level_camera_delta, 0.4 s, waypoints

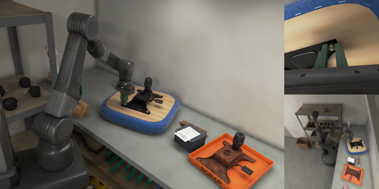R -44 688 1166, 0 100 0, -81 0 58, 15. Base. Camera 1711, 4 47 88, 100 -9 0

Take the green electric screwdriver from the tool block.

R499493499500501499540
